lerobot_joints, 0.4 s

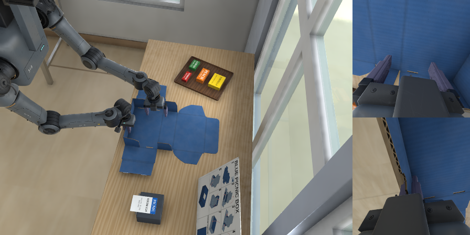R joints 16 -7 -15 78 -42 -94 -33, 487 -45 801, 4 1 -100, 100 2 4, 8. L joints 35 -7 -15 55 -13 -84 -60, 623 82 823, 11 0 -99, -99 -1 -11, 94. Torso joints 475. Base. Camera 834 -971 2324, -5 57 -82, 99 16 4
{"right_j1.pos": 16.3, "right_j2.pos": -7.4, "right_j3.pos": -15.3, "right_j4.pos": 77.9, "right_j5.pos": -41.6, "right_j6.pos": -94.4, "right_j7.pos": -33.1, "right_grip.pos": 8, "left_j1.pos": 35.1, "left_j2.pos": -6.9, "left_j3.pos": -14.9, "left_j4.pos": 54.6, "left_j5.pos": -13.3, "left_j6.pos": -84.1, "left_j7.pos": -60.1, "left_grip.pos": 100, "t1.pos": 475.1, "forward.pos": 0.0, "left.pos": 0.0, "turn_left.pos": 0.0}

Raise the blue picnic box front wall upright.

{"right_j1.pos": 15.7, "right_j2.pos": -7.4, "right_j3.pos": -15.3, "right_j4.pos": 76.8, "right_j5.pos": -41.1, "right_j6.pos": -94.2, "right_j7.pos": -32.6, "right_grip.pos": 1, "left_j1.pos": 42.6, "left_j2.pos": -3.9, "left_j3.pos": -14.8, "left_j4.pos": 43.5, "left_j5.pos": -13.4, "left_j6.pos": -72.2, "left_j7.pos": -62.1, "left_grip.pos": 100, "t1.pos": 474.4, "forward.pos": 0.1, "left.pos": 0.0, "turn_left.pos": 0.0}
